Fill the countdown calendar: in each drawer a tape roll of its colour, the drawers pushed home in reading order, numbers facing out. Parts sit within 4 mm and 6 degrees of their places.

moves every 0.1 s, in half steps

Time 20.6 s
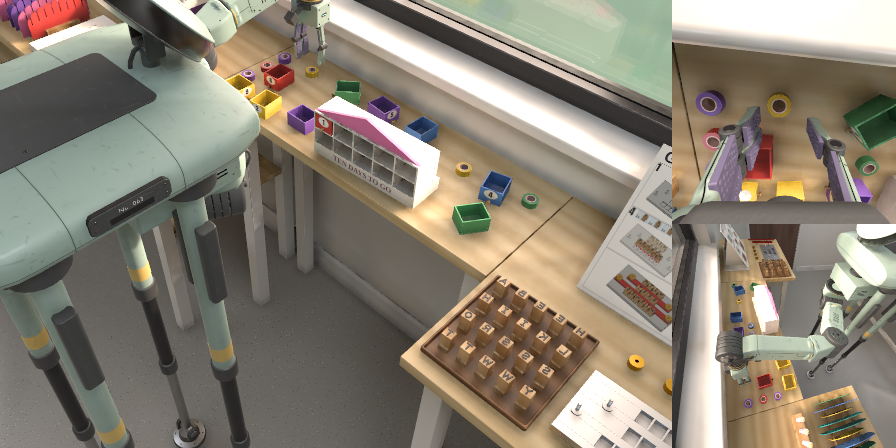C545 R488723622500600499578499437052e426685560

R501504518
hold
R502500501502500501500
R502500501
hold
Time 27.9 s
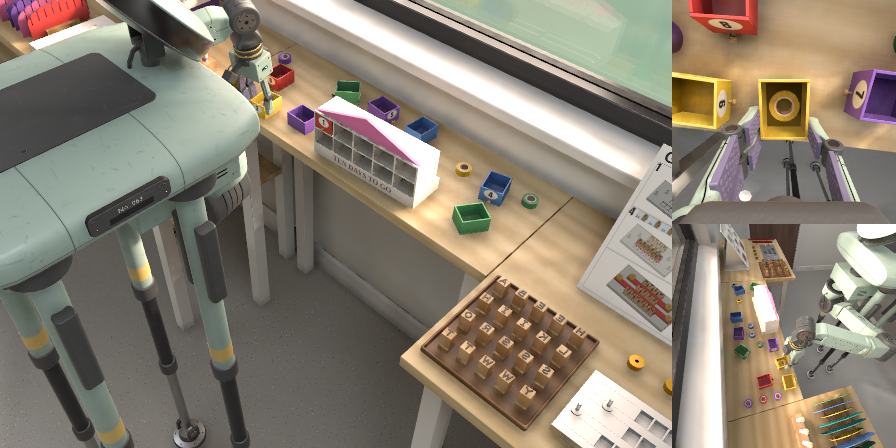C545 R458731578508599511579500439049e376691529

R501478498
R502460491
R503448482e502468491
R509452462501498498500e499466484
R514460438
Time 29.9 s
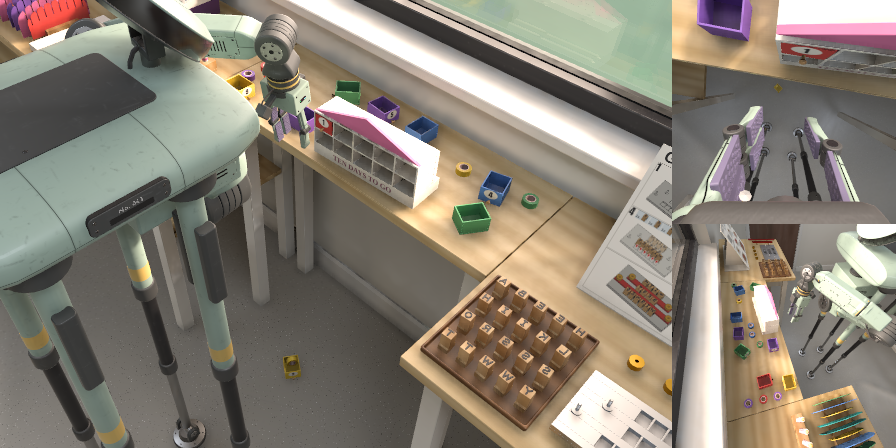C545 R481714526509599514582501443047e388668531

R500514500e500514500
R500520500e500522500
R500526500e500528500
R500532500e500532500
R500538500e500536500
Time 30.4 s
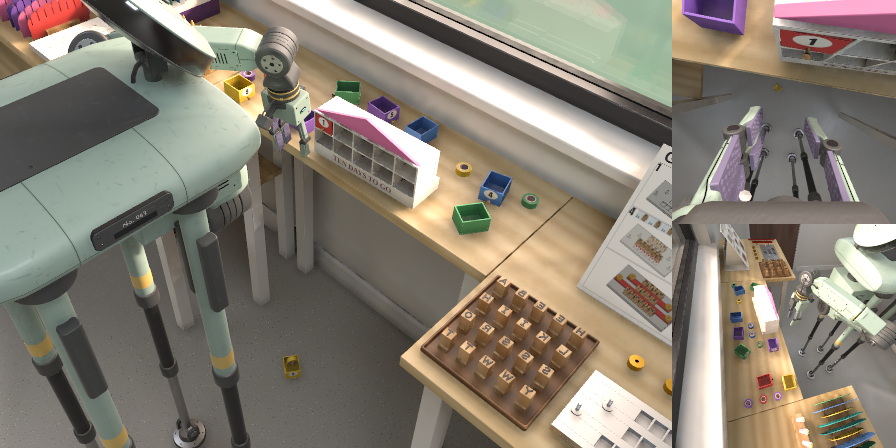C545 R481721525509599514582501443047e388674531

R500544500e500540500
R500550500e499542502
R500544500e500540503
R500536500e500536500
R500534500e501536498
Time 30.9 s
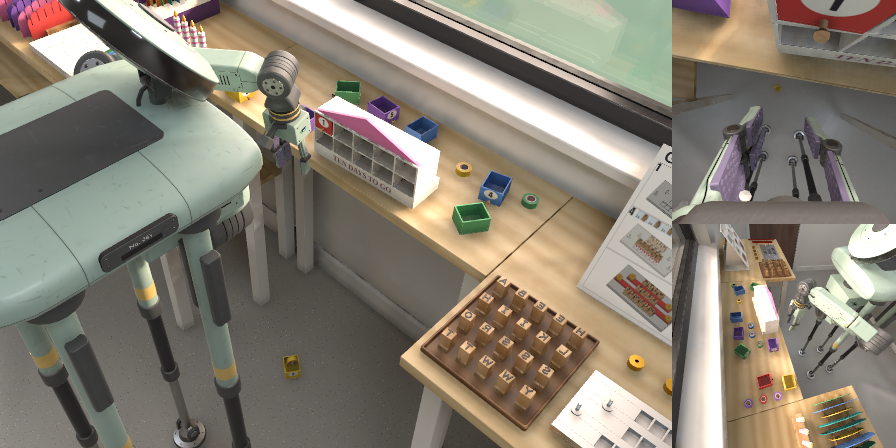C545 R481732525509599514582501443047e388685532

R500536500e500538500
R500538500e500538500
R500536500e500538500
R500540500e500540500
R502538501e500540500
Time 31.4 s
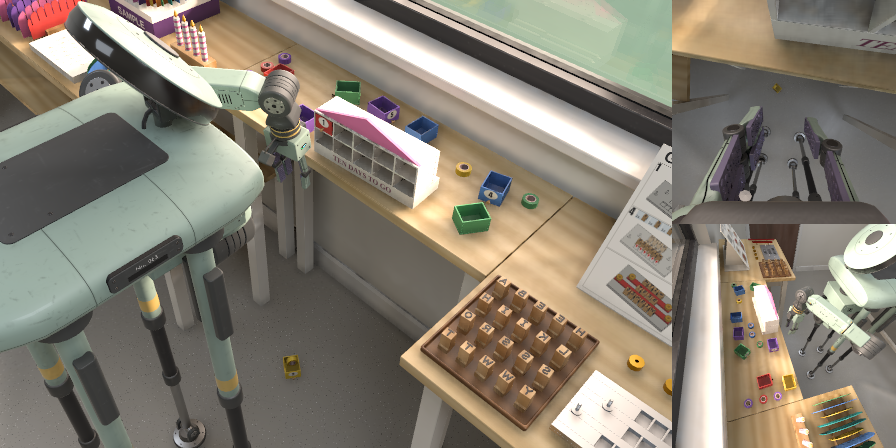C545 R481744525509599514582501443047e388696532

R500540500e500540500
R500540500e500540500
R500542500e500542500
R500542500e500542500
R500540500e500540500
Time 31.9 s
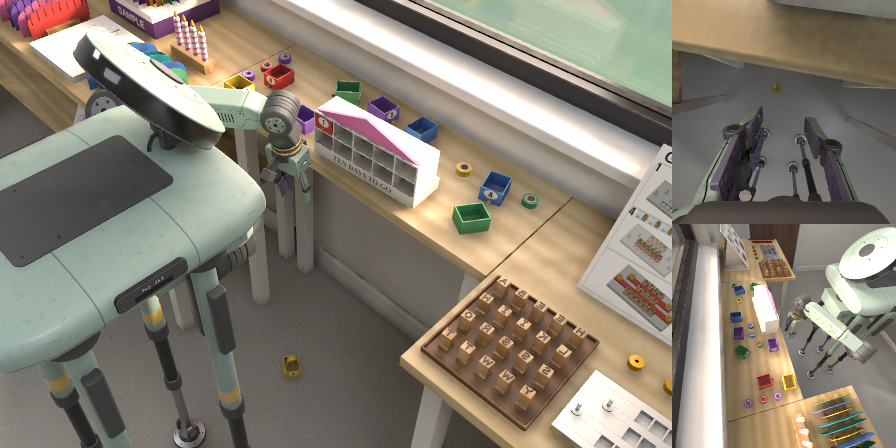C545 R481755525509599514582501443047e388707532

R500538500e500540500
R500542500e500540500
R500540500e500540500
R500536500e500538500
R500538500e500540500
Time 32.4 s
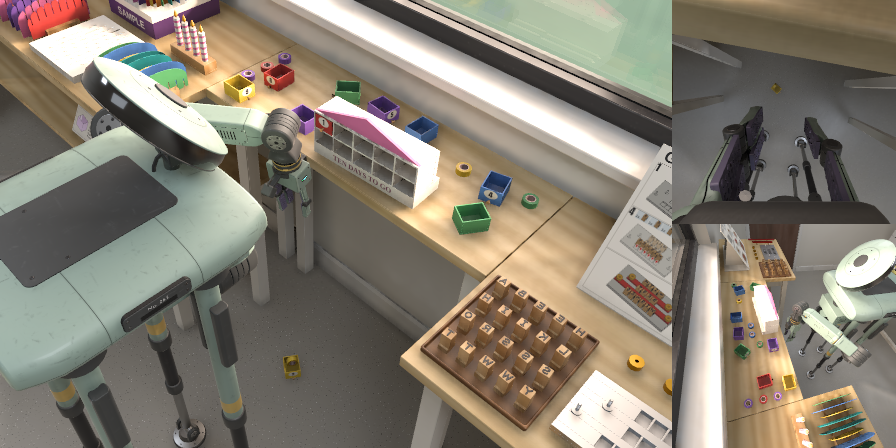C545 R481766525509599514582501443047e388718532

R500542500e500540500
R500542500e500540500
R500538500e500540500
R500540500e500540500
R500540500e500540500
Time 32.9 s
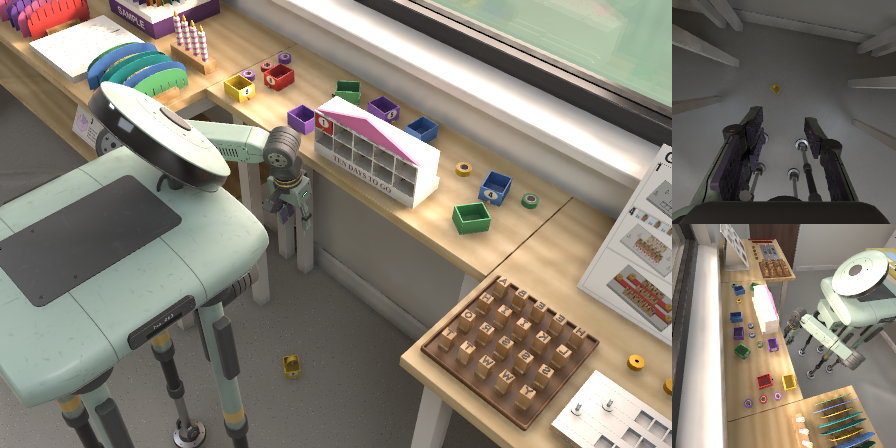C545 R481778525509599514582501443047e388729532

R500538500e500540500
R500540500e500540500
R500540500e500540500
R500538500e500538500
R500538500e500538500
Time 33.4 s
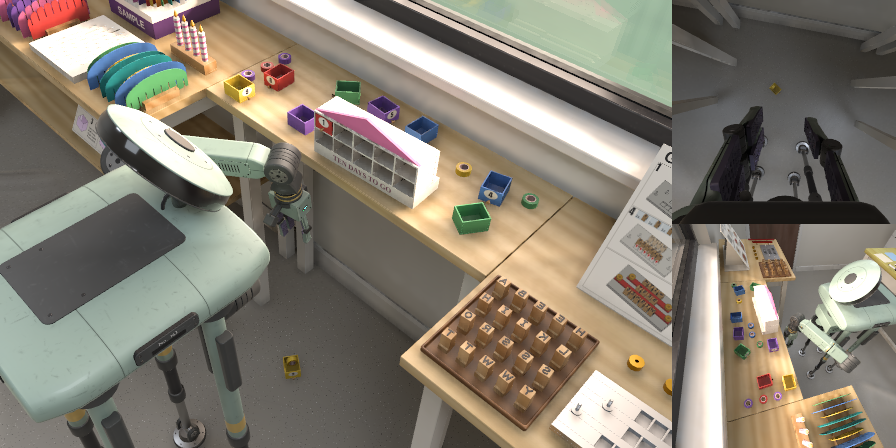C545 R481787525509599514582501443047e388740532

R500540500e500540500
R500538500e500540500
R500540500e500540500
R500540500e500540500
R500540500e500540500
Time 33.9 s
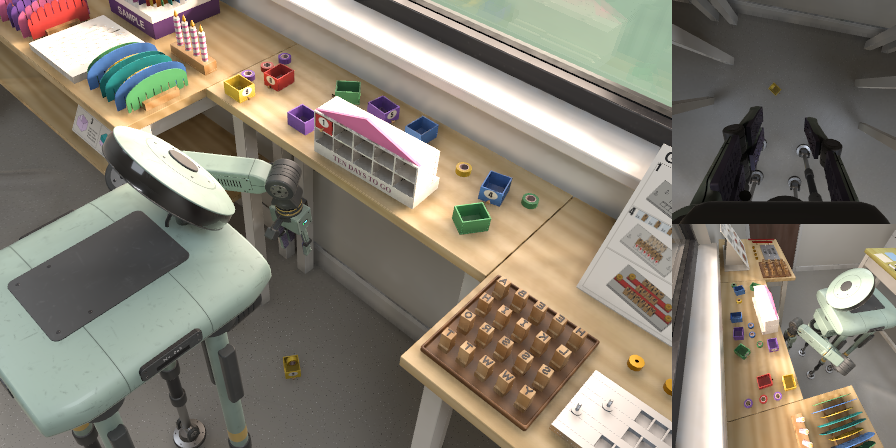C545 R481799525509599514582501443047e388752532

R500538500e500540500
R500538500e500540500
R500542500e500542500
R500538500e500540500
R500530500e501536498
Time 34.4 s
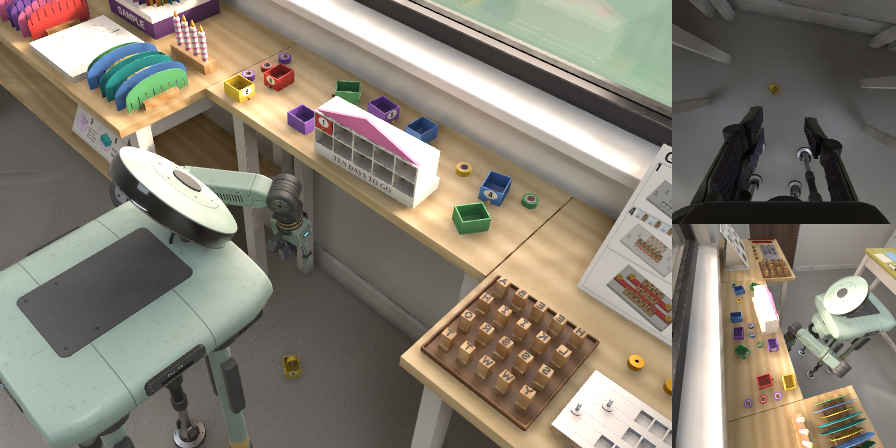C545 R481810525509599514582501443047e388763532

R500524500e501530498
R500520500e501522498
R500512500e500512500
hold
hold
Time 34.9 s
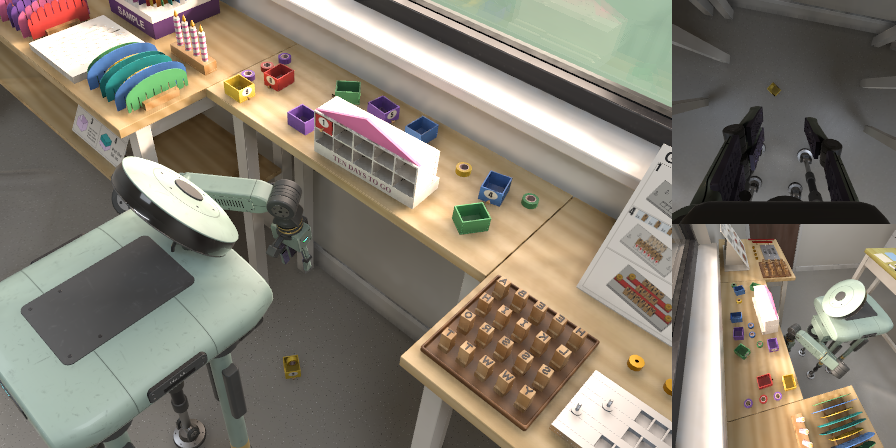C545 R481813526509599514582501443047e388768531

R498512506500498500515
R498526513498494499500
R495546524497490500500
R492566534496486502500
R491584546495482504500e490518503
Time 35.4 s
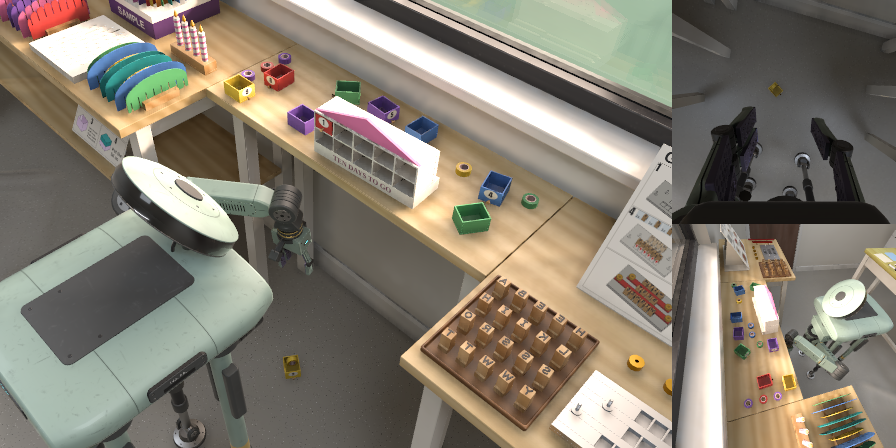C545 R480825532507599512587500450062e386772532

R490594550495480504500
R490598550496478502500
R491596546496478502500
R491600538497474500500
R496606529500472500500
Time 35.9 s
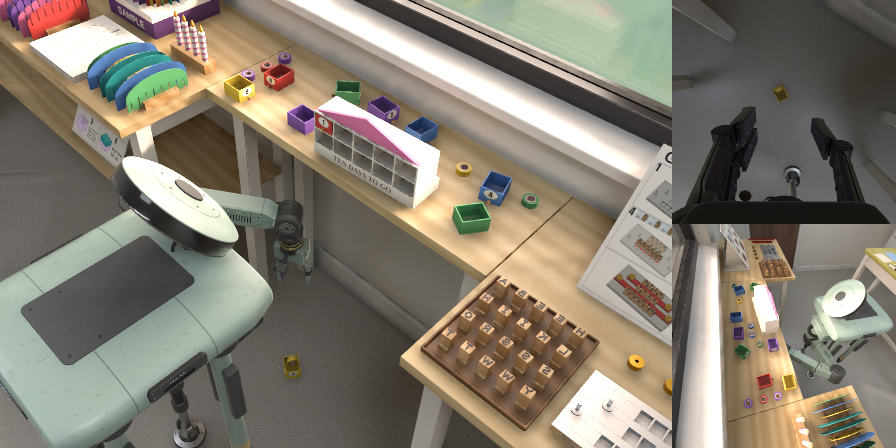C545 R478853544503600508596500471062e386779536

R500606517500472500500
R500606507503470500500
R498610499503470500500
R500608490506474499500
R499606484506478499500
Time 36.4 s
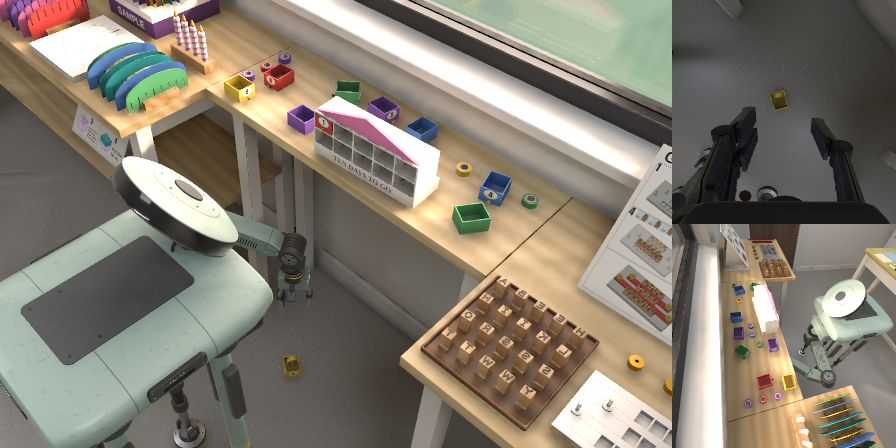C545 R477880545500599510600500495062e391791545

R497608478506478499500e522576527
R497606478506480499500e519582522
R494608478504484501500
R493604480503488500500e512588504
R492608477500490500500e507590498
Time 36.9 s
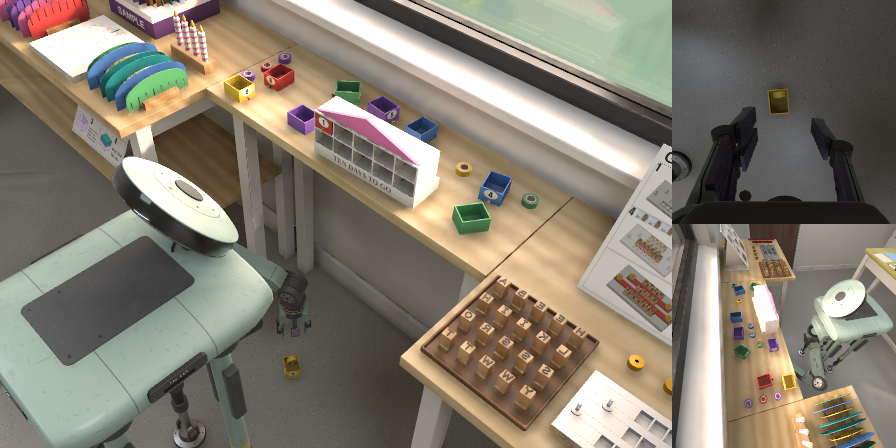C545 R476913538498599514599500512062e396813550

R491608478500490500500e509586492
R493602480502492501500e509576492
R493594480500494500500e510568487
R493580482500494500500e508558486
R496554489
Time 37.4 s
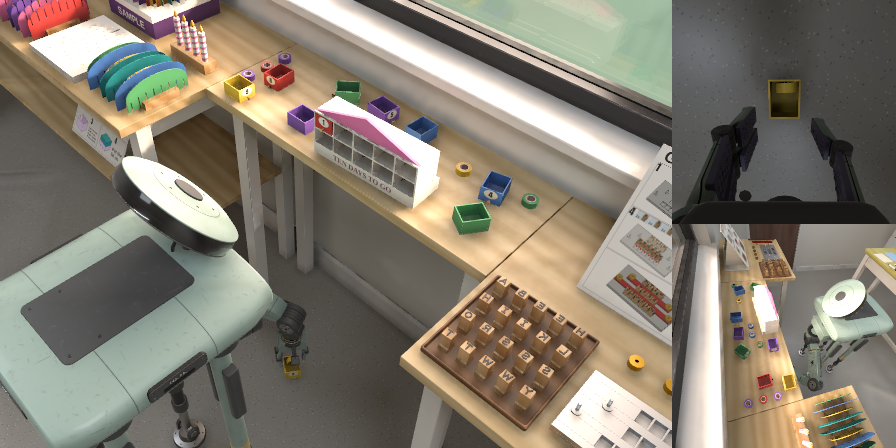C545 R474939533497599514598500519062e399834547

R498532493500498500500
R498516499
hold
hold
hold
R502506501
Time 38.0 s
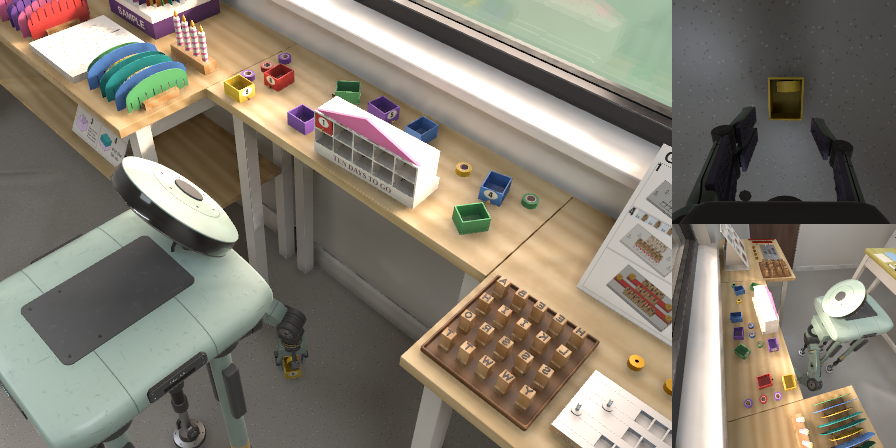C545 R474942533497599514598500520062e400837546

R500516503500498497500
R500530503
R500540503
R502544501e510528493
R500544500e509528492
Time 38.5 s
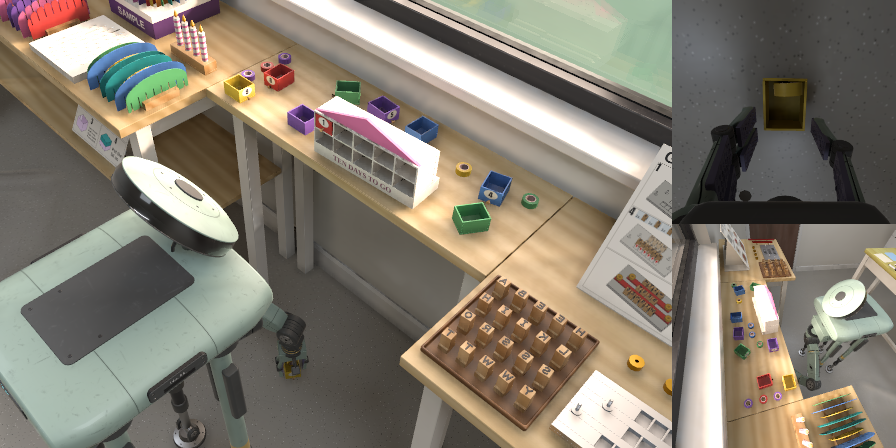C545 R474951533498599513598499520062e401842545

R500532500e508522493
R502520501e505514496
R500510500e502506497
hold
hold
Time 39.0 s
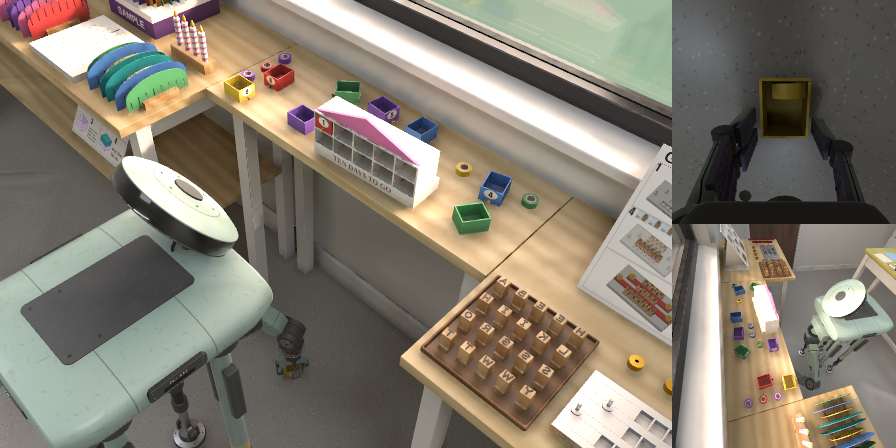C545 R474956533498599513598499520062e402845544

R500500500500500500485
hold
hold
hold
R500498500
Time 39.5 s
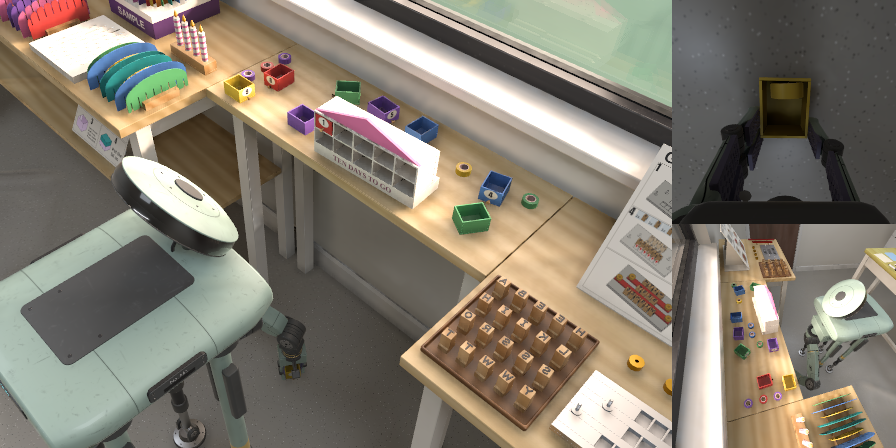C545 R474956533498599513598499520050e402845544

R500490503
R504476505500500500497
R510456513
R519438522e501468516
R524424528e503460520
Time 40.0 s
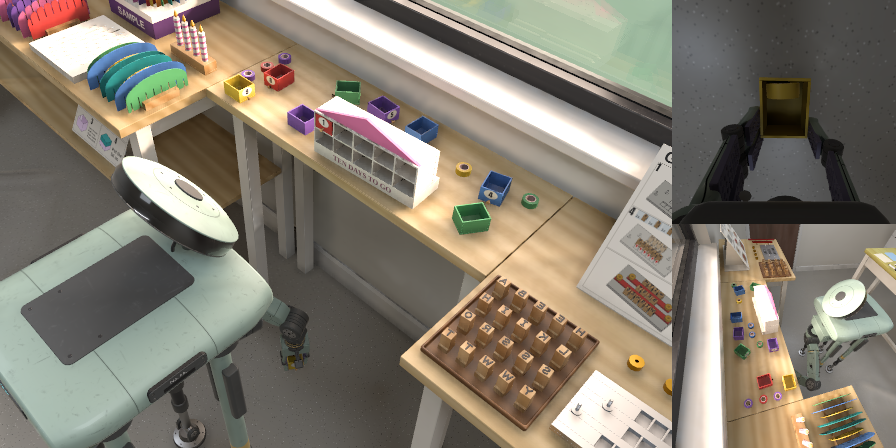C545 R477944537498599513598499521049e402840546

R528414536e508452523
R531412538e510450523
R533410540e513448522
R533410540e514448521
R533414540e516450519
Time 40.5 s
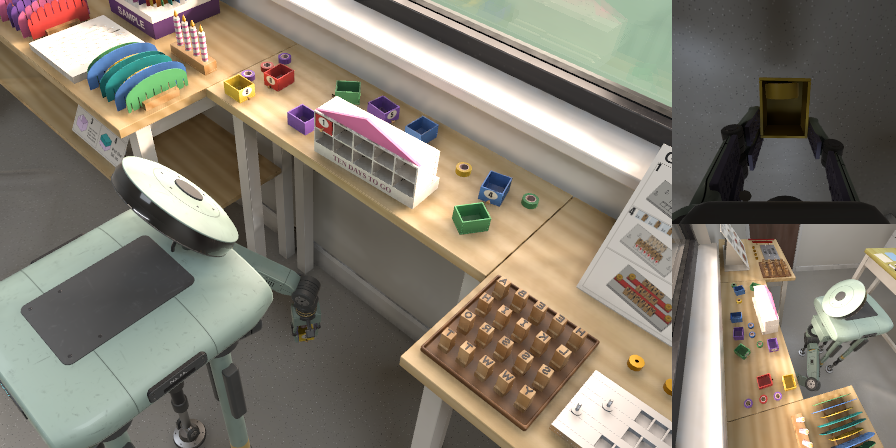C545 R486920547498599513598499520049e404826553

R530420537e514456515
R524434531
R517454520
R510472513503500502500
R505492504515500504500
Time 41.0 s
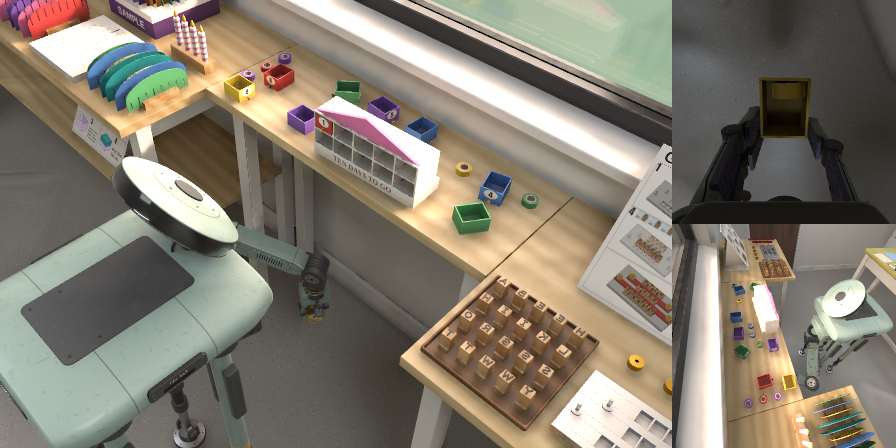C545 R491906554497599516598500520049e407816556

R502504497526500505500
R499508494532500507500
R500508493534500508500
R502508494535500506500e554526515
R501510496535500506500
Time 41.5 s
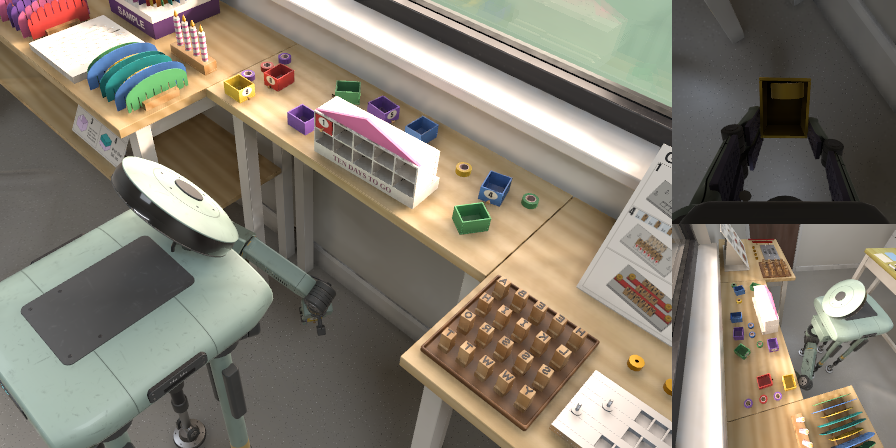C545 R491908552492590542598499520049e419819560

R501508496528500506500
R502506497519500504500
R501502498510500503500
hold
R499496502491500498500
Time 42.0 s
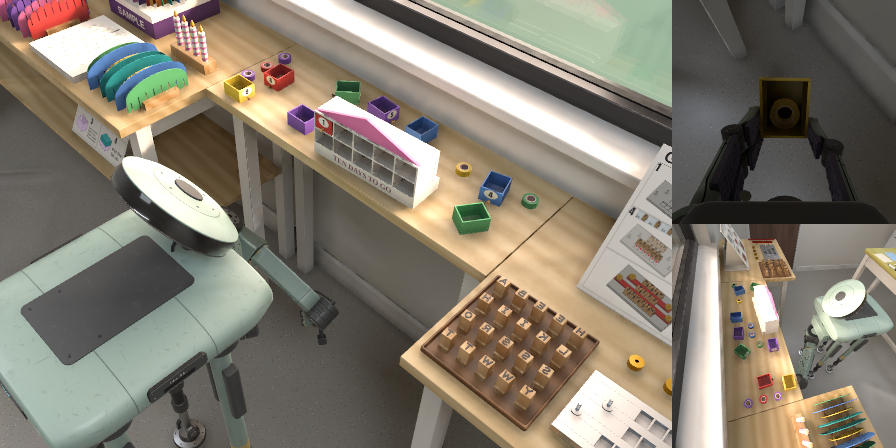C545 R491909552489582556598499520049e428823562

R499494502481500496500
R499492504472500494500
R498494506466500495500
R498492506463500492500
R499490504463500492500e444484481
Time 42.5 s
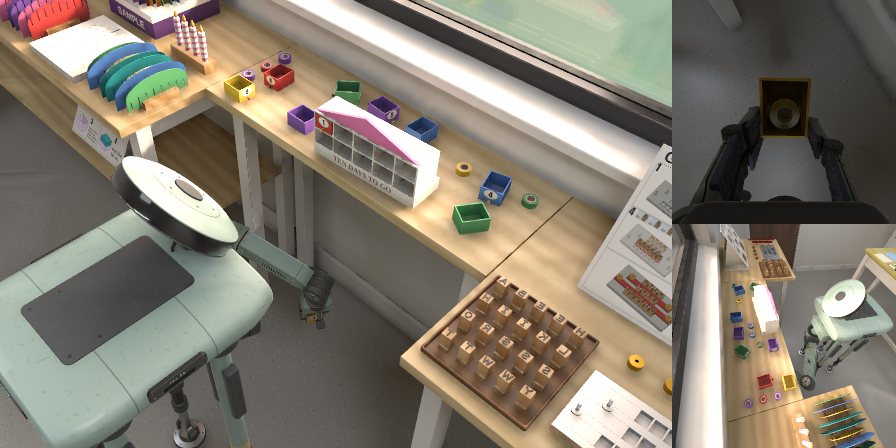C545 R491907553494595529598500520049e415817559

R500492507468500493500
R500494507473500492500
R499496504485500496500
hold
hold
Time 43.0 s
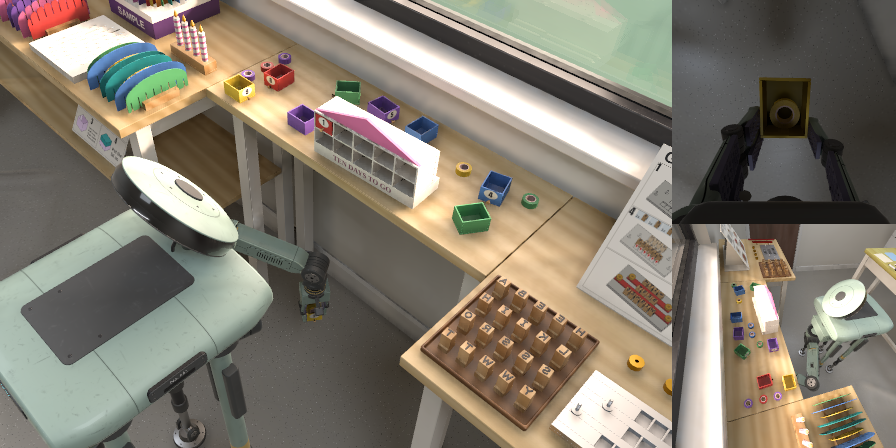C545 R491906554497599514598500520049e408815556

hold
hold
R500500500497500498500
R498498503484500495500
R497494508470500493500
R500492510464500491500
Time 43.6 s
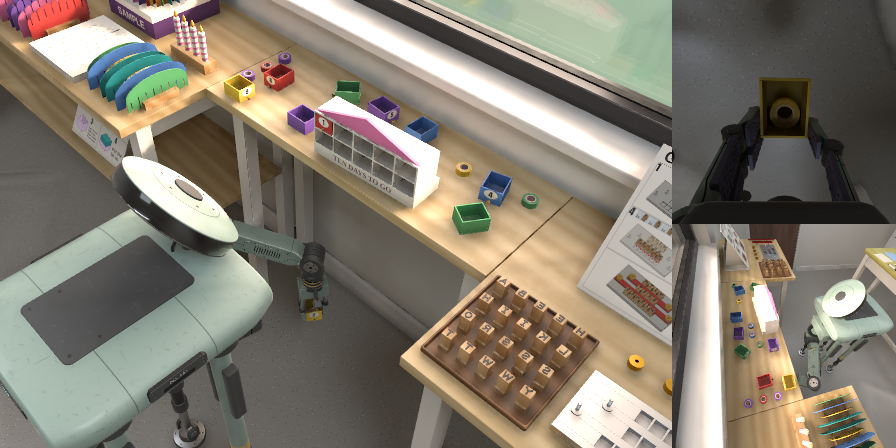C545 R490905555501600498598499520049e404815554

R499494512463500490500
R497494510464500488500
R497496510466500489500e487534488
R497498510464500491500
R498498509469500492500
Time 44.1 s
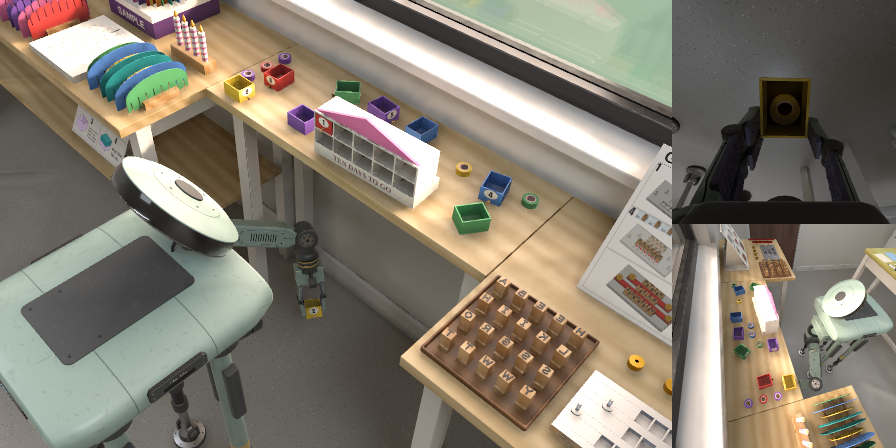C545 R490904558511593465598497521049e400822551

R499500502494500498500
R500502493522500507500
R503502490536500509500
R503504490537500510500
R503504490537500510500
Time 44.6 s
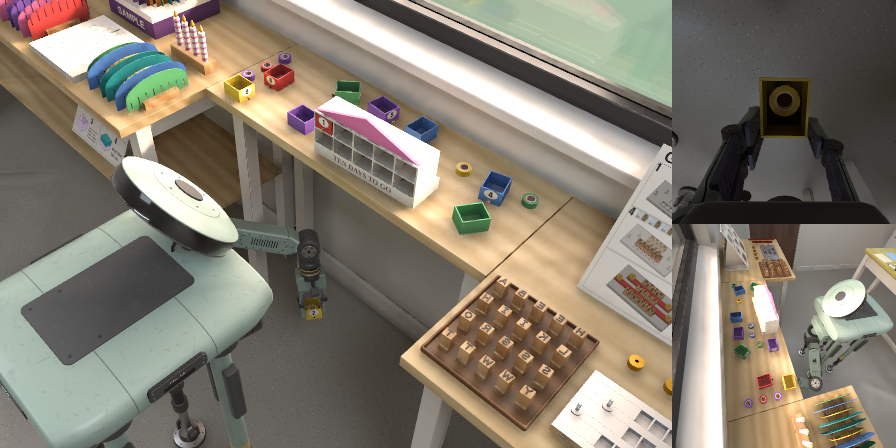C545 R490904556505599486598498521049e401817552

R503504490537500510500
R503506490537500510500
R502506491533500510500e531496516
R502504494521500506500
hold
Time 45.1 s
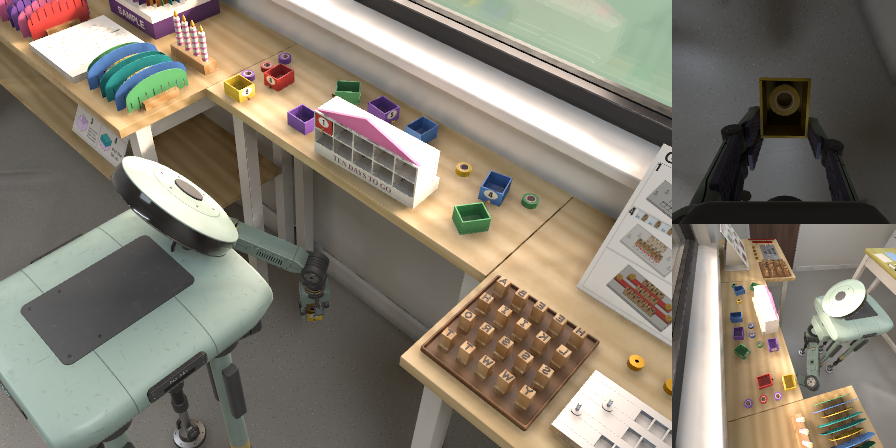C545 R491906554498599514598499520049e408813556

hold
R500500500500500500500
hold
hold
R500502497509500502500
R501504496518500503500
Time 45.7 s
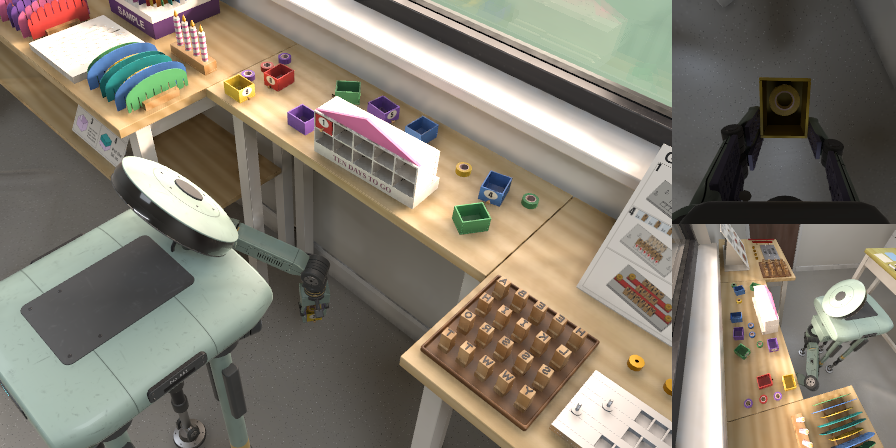C545 R491906553497598518598499520049e409813557

R502506494526500505500
R500508493535500506500
R500510493538500506500
R502510494537500508500
R502510494537500508500
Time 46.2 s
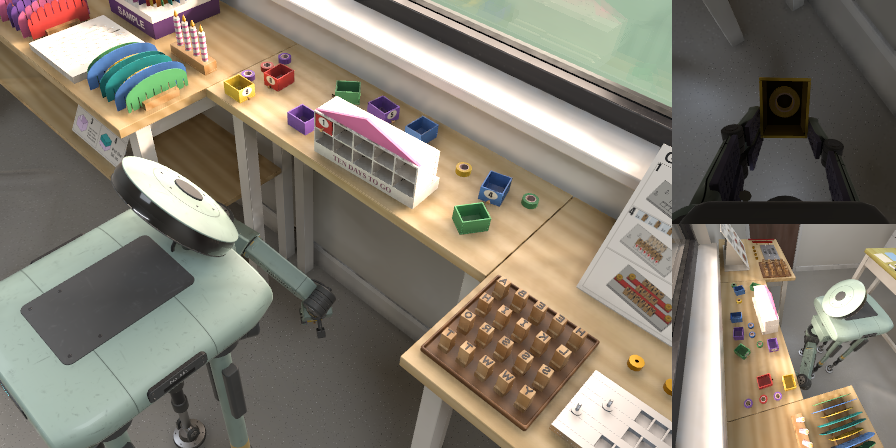C545 R491909552491587549598499520049e422817561

R501508496532500504500e557536508
R500500500506500499500
R499494502478500496500
R498490506465500496500
R500490507461500496500
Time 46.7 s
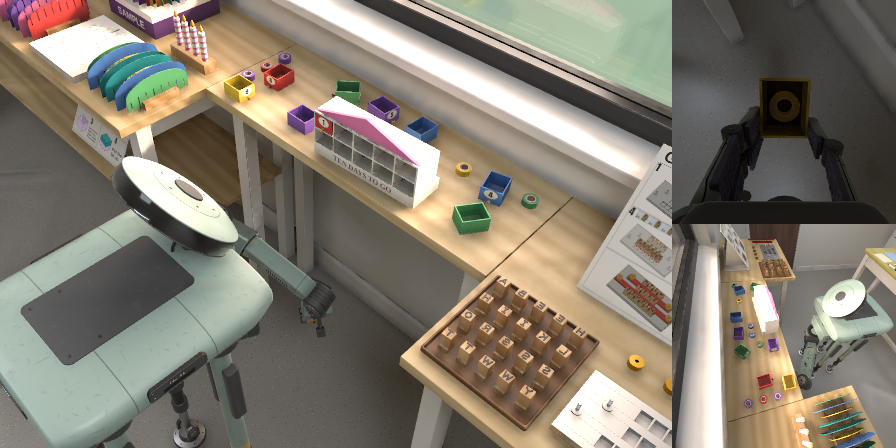C545 R491908552492589544598499520049e421817561

R500490507462500494500
R500490507463500492500e444484481
R500490507470500493500
R498492506479500494500
R499496502487500498500
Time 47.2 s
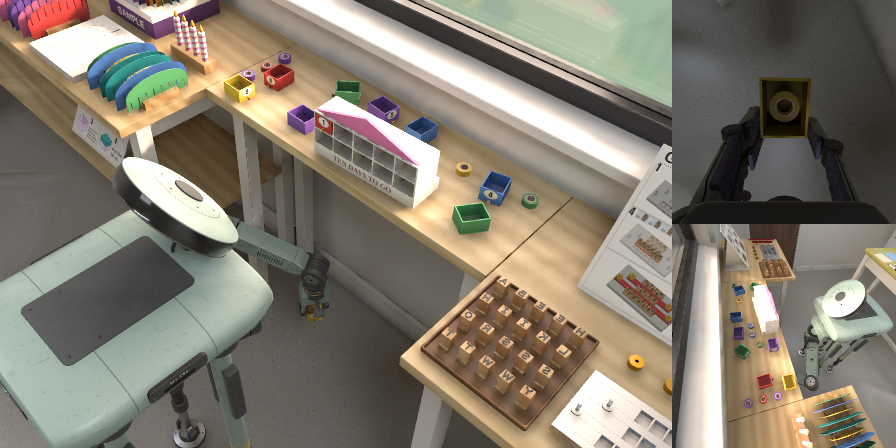C545 R490905554498599515598499520049e409812557

R502500501496500499500
hold
hold
R497490498500502500500
R494476495499506502500
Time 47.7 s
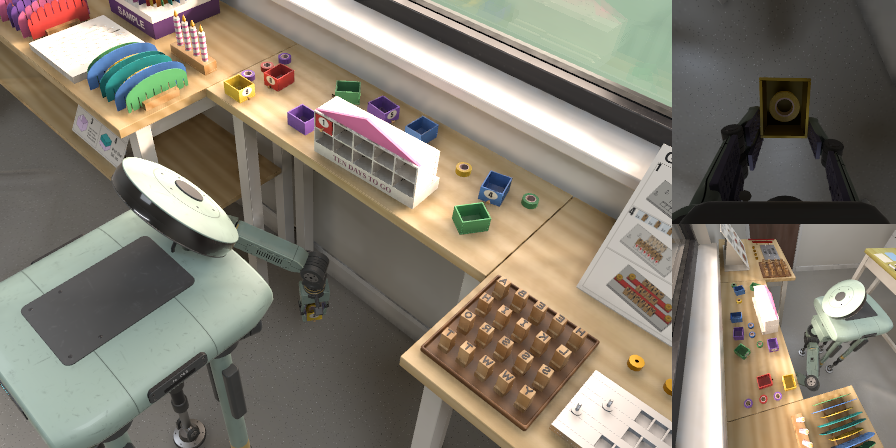C545 R490904553498599514598499519049e408812557

R490452493500510503500
R487432490502514501500
R485414486500520500500
R484404485500522500500e464434475
R482398484500522500500e466436469
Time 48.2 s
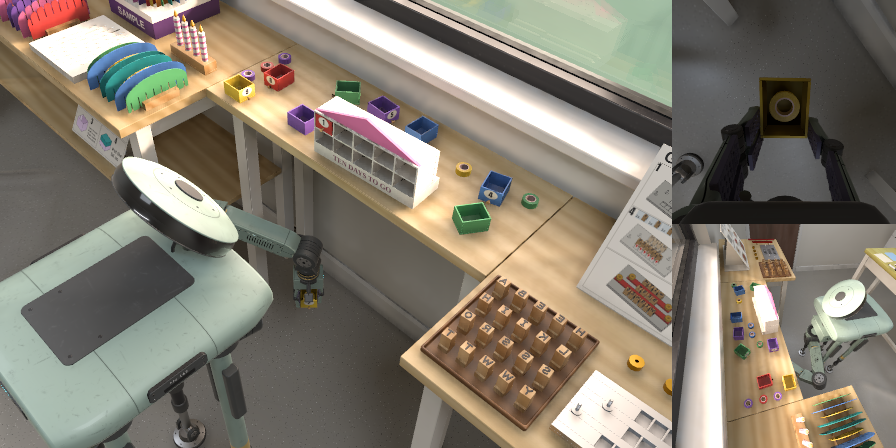C545 R486882550500599515600500503049e402797553

R484400485500522500500e461438466
R485398484500522500500
R488400483499522502500
R488400483499522502500
R489402482497522500500
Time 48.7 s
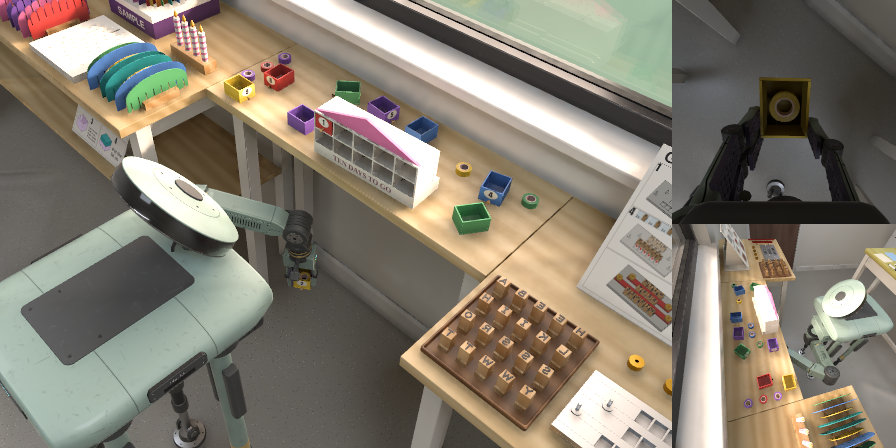C545 R483854545503599514598500481049e393781542

R488404473498522499500
R486404465500522500500
R485410456499524502500
R486414452499526502500
R485412446498526499500
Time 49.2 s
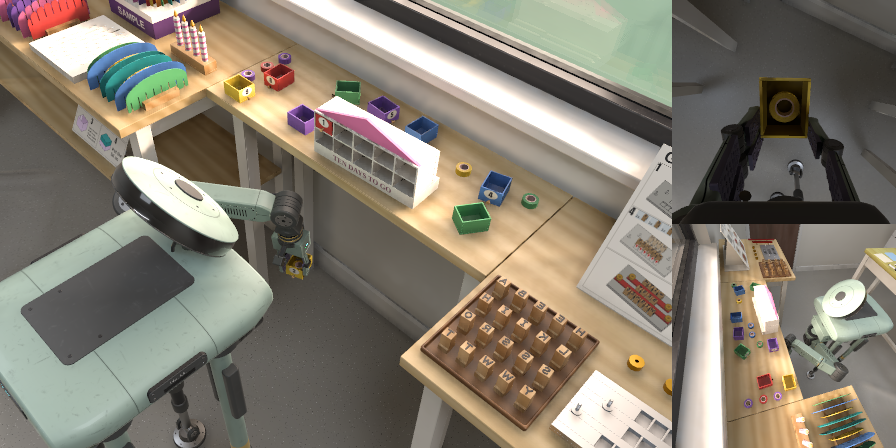C545 R479829534506599514591500459049e386774533

R485414446498524499500
R487422450499522502500
R488436459499520502500
R493452470497514500500
R496472482497508500500
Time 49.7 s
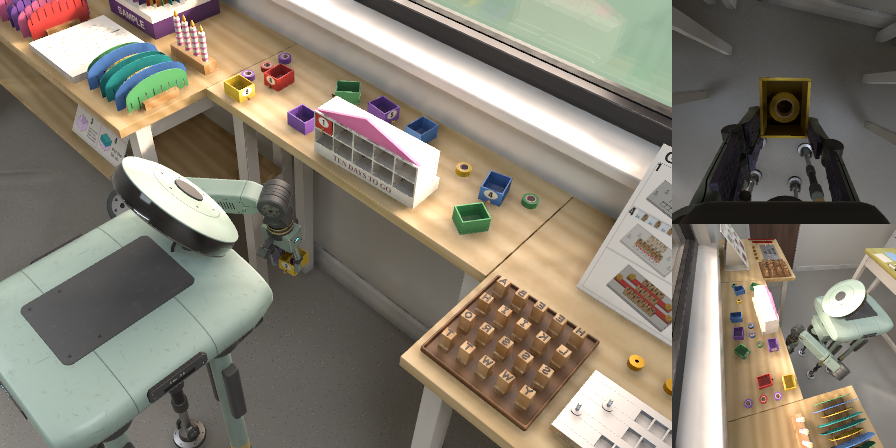C545 R475812523508599512583500445049e384773531

R499488492
hold
hold
R500498500
R500496500e498494496
R500490500e498488496
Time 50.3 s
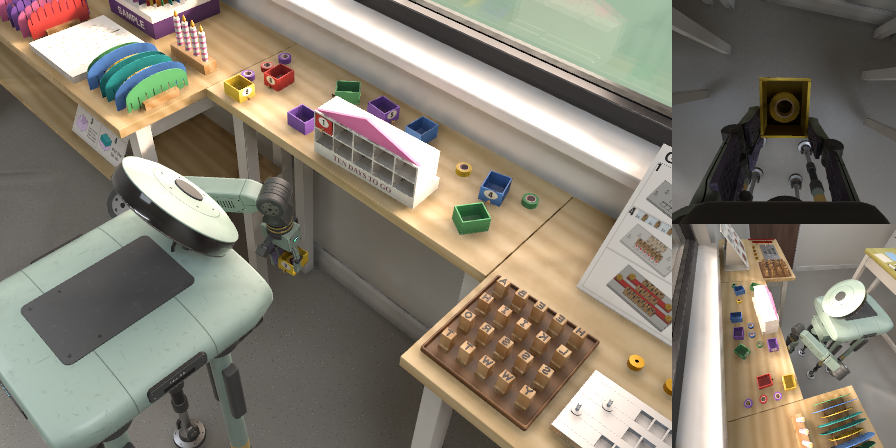C545 R475810522508599512582500443049e384772531

R500484500e498482499
R500478500e500478500
R500472500e500472500
R500466500e500466500
R500460500e500462500
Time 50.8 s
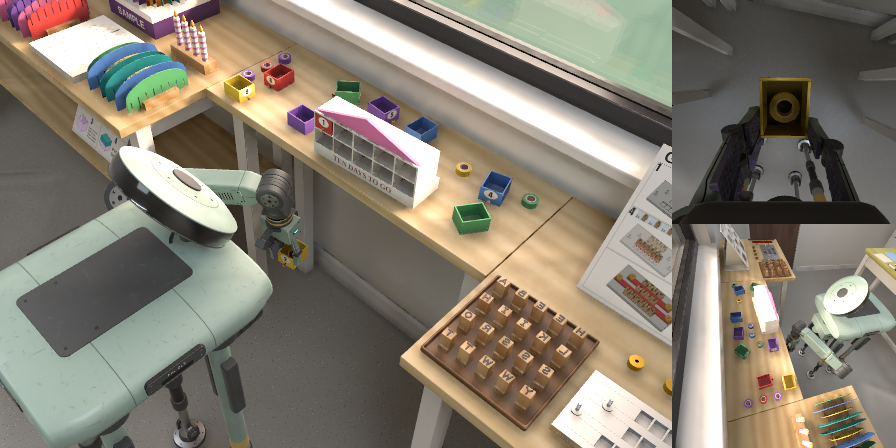C545 R475804522508599512582500443049e384765530

R502456501e500460500
R502452501e501458498
R500460500e500464500
R500466500e499466502
R500464500e499464502
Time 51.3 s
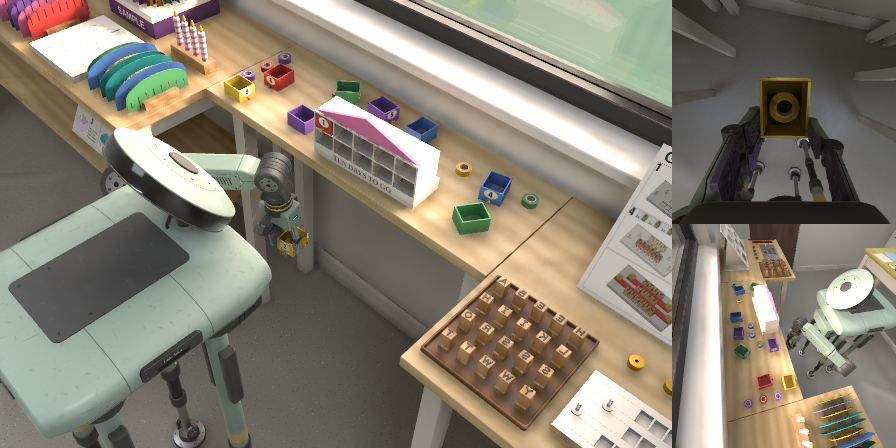C545 R475792522508599512582500443049e385755530

R500462500e498462499
R500464500e498464499
R500464500e500464500
R500464500e499464502
R500460500e500462500
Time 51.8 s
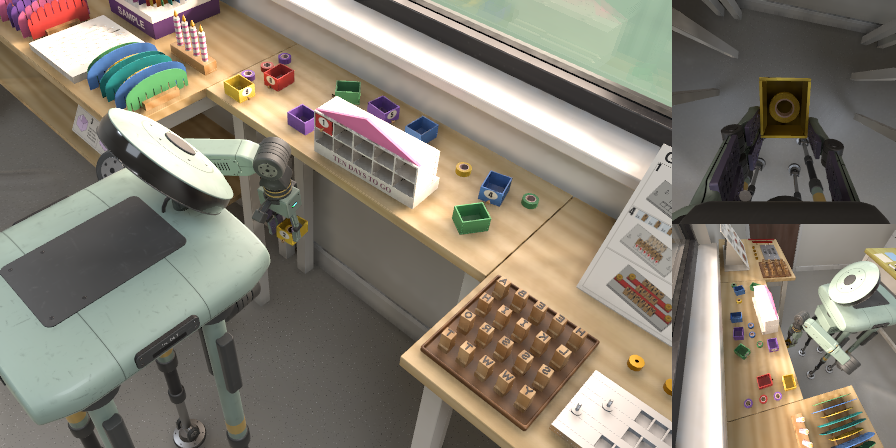C545 R475781522508599512582500443049e385744530

R500464500e500464500
R500466500e500464500
R500464500e499464502
R500462500e500462500
R500462500e498462499
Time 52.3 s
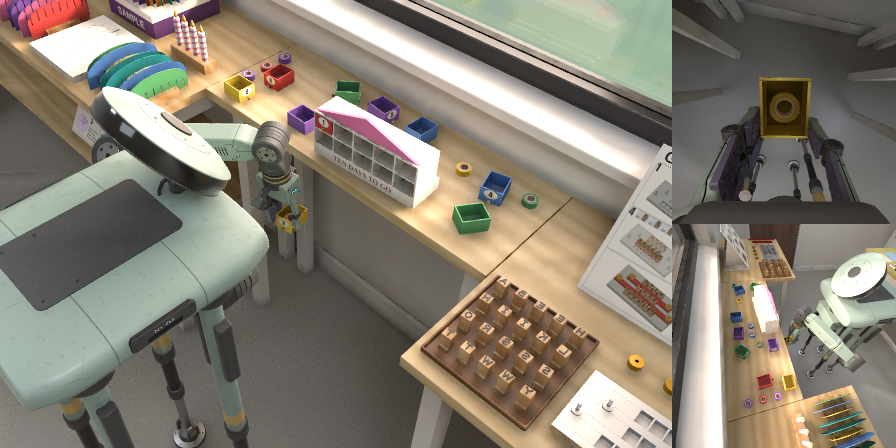C545 R475771522508599512582500443049e385734530

R500464500e500464500
R500462500e500464500
R500464500e500464500
R500464500e500462500
R500464500e500462500
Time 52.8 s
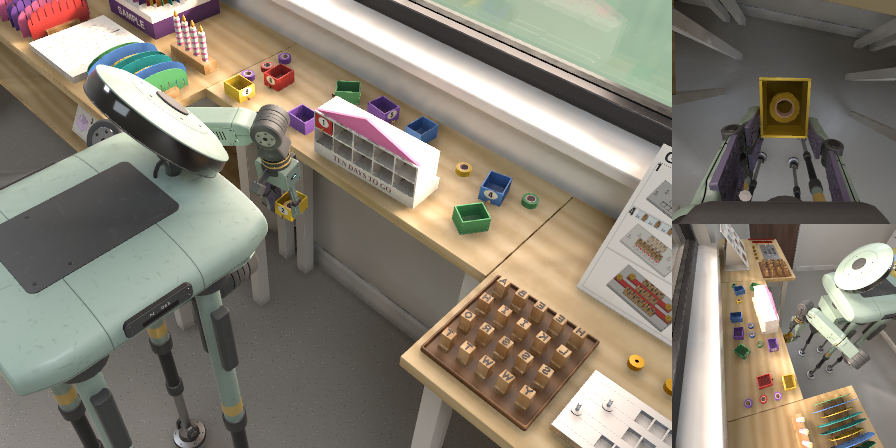C545 R475761522508599512582500443049e385724530

R500462500e500462500
R500460500e500462500
R500464500e500464500
R500466500e500464500
R500464500e500462500
